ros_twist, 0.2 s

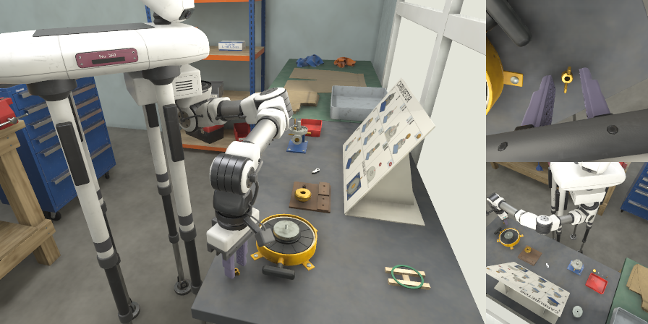R 107 -588 22, -1 0 -100, -89 -46 1, 30. Base. Camera -81 -1014 526, 39 78 -48, 89 -46 -3

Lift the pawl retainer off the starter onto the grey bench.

twist: {linear: {x: 0.035, y: 0.005, z: 0.139}, angular: {x: 0.00, y: 0.00, z: 0.00}}
gripper: {position: 0.067}
cmd_vel: {linear: {x: 0.000, y: 0.000}, angular: {z: 0.00}}
